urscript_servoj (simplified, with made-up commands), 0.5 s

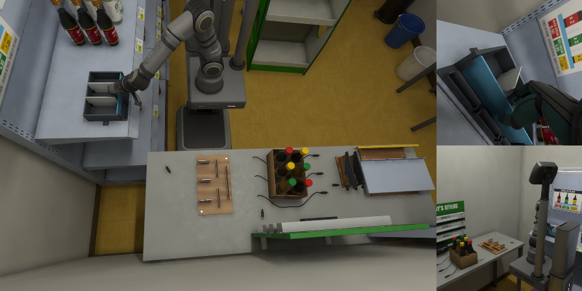R joints 85 7 28 119 -66 43 74, 183 -410 169, -32 -9 -94, -3 -99 11, 13, tips 13 27 105, 18 52 106, 3 52 105. Torso joints 536. Base. Camera 782 -100 1098, -34 11 -93, 7 99 9
servoj([1.4899, 0.1271, 0.4848, 2.0822, -1.1486, 0.7576, 1.2916])
rq_move(214)
set_thumb([0.013, 0.027, 0.105])
set_index([0.018, 0.052, 0.106])
set_middle([0.003, 0.052, 0.105])
set_torso([0.536])
set_base([0.000, 0.000, 0.0000])

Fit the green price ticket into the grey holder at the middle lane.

servoj([1.5003, 0.0418, 0.4833, 2.0131, -0.9774, 0.8034, 1.0918])
rq_move(213)
set_thumb([0.013, 0.026, 0.105])
set_base([0.000, 0.000, 0.0003])
